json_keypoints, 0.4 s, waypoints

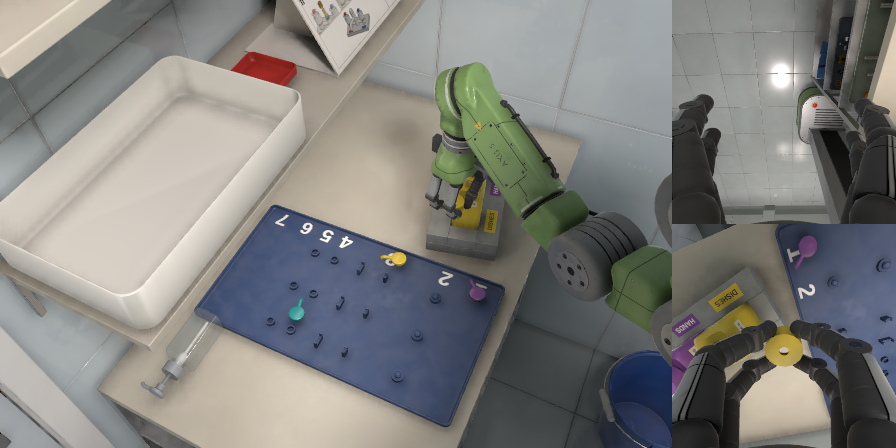R 435 -406 1014, -1 -1 -100, 24 97 -1, 11, tips 19 -14 146, 18 14 146, -18 15 146, -18 -14 146. L 467 360 1043, 0 0 -100, 0 -100 0, 126, tips 18 74 147, 18 -74 147, -18 -74 147, -18 74 147. Base. Camera 189 321 1873, 37 -52 -77, -86 -51 -7
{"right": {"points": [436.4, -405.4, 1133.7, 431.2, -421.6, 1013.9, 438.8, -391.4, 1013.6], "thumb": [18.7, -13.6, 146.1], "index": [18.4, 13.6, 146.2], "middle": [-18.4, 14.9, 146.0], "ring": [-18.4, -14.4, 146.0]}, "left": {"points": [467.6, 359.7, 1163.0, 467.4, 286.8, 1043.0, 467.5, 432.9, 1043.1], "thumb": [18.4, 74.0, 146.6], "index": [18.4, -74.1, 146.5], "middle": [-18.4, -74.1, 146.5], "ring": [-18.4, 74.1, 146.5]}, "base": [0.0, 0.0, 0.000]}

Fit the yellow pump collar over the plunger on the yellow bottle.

{"right": {"points": [433.2, -426.9, 1169.5, 434.2, -437.8, 1049.5, 430.4, -418.2, 1049.4], "thumb": [17.8, -6.6, 143.5], "index": [18.4, 2.3, 141.9], "middle": [-18.4, 3.7, 141.9], "ring": [-18.4, -3.2, 141.8]}, "left": {"points": [467.5, 359.9, 1162.9, 467.5, 287.0, 1042.9, 467.6, 433.1, 1043.0]}, "base": [0.0, 0.1, 0.000]}
